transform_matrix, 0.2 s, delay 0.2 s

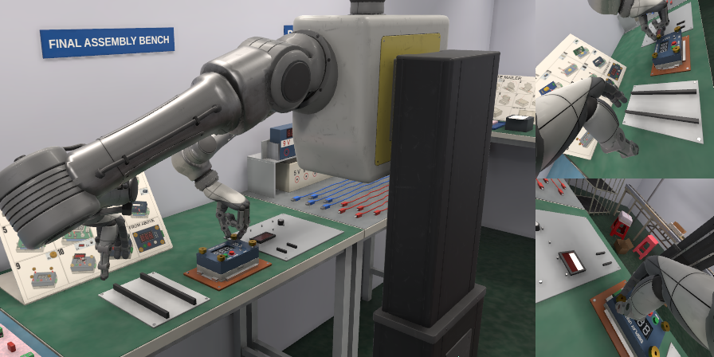R 453 -41 875, 0 0 -100, -87 -49 0, 5, tips 16 35 134, 17 64 135, 7 47 77, -11 44 68. L 462 314 914, 0 0 -100, -64 77 0, 84, tips 11 -1 133, 26 -101 135, 7 -101 135, -11 -43 71. Base. Camera -497 898 1418, 64 -72 -28, -75 -66 0
right matrix: 0.488 -0.873 0.001 0.453 -0.873 -0.488 -0.003 -0.041 0.003 0.000 -1.000 0.875; gripper: 0.005; thumb: 0.016 0.035 0.134; index: 0.017 0.064 0.135; middle: 0.007 0.047 0.077; ring: -0.011 0.044 0.068
left matrix: -0.767 -0.641 0.002 0.462 -0.641 0.767 -0.001 0.314 -0.001 -0.002 -1.000 0.914; gripper: 0.084; thumb: 0.011 -0.001 0.133; index: 0.026 -0.101 0.135; middle: 0.007 -0.101 0.135; ring: -0.011 -0.043 0.071
base: 0.000 0.000 0.000

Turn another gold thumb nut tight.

right matrix: -0.374 -0.928 0.002 0.453 -0.928 0.374 0.003 -0.041 -0.003 -0.001 -1.000 0.876; gripper: 0.000; thumb: 0.017 0.049 0.130; index: 0.019 0.052 0.130; middle: 0.007 0.047 0.073; ring: -0.011 0.045 0.063
left matrix: -0.767 -0.641 0.002 0.462 -0.641 0.767 0.000 0.314 -0.001 -0.001 -1.000 0.914; ring: -0.011 -0.043 0.072
